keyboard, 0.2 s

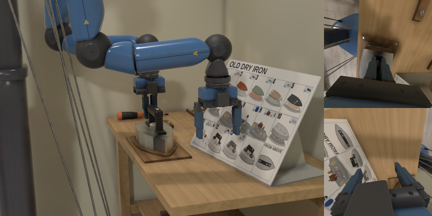R 140 383 1399, 0 100 1, -97 0 -26, 94. L -50 404 1710, 0 100 0, 97 0 26, 14. Base. Camera 1296, -1 22 98, 100 3 0

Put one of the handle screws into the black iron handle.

L> f2 x14
